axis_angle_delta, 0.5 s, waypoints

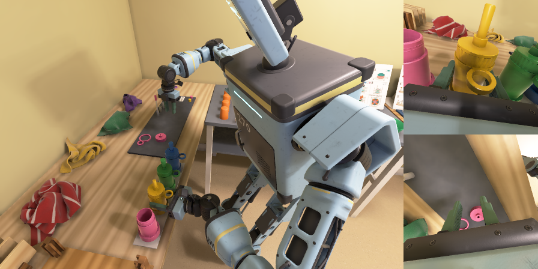R 295 -499 140, 0 0 -100, -66 75 0, 36. L 452 -10 71, 78 -60 -17, -61 -79 -1, 58. Base. Camera 445 464 718, -26 -75 -61, -95 32 1

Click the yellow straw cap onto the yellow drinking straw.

right position: -10.8 -16.3 -3.2; rotation: -0.81 -0.36 -0.47 0.1
left position: 0.0 0.0 0.0; rotation: 0.14 0.06 0.99 0.1; gripper: 4.8
base: 0.0 0.0 0.0
